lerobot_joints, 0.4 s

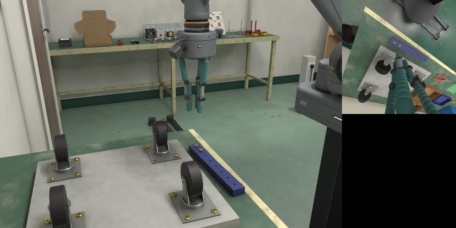R joints -52 85 25 94 -19 72 50, 471 -75 940, 1 0 -100, -97 22 -1, 20. Torso joints 695. Base. Camera 754 651 1215, -26 -90 -36, -96 29 -2
{"j1.pos": -52.5, "j2.pos": 85.0, "j3.pos": 24.9, "j4.pos": 94.1, "j5.pos": -19.5, "j6.pos": 71.6, "j7.pos": 50.4, "grip.pos": 15, "t1.pos": 694.7, "forward.pos": 0.0, "left.pos": 0.0, "turn_left.pos": 0.0}

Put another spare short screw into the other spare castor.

{"j1.pos": -57.3, "j2.pos": 90.2, "j3.pos": 30.9, "j4.pos": 101.6, "j5.pos": -15.0, "j6.pos": 55.7, "j7.pos": 55.5, "grip.pos": 15, "t1.pos": 694.7, "forward.pos": -0.1, "left.pos": -0.1, "turn_left.pos": 0.0}
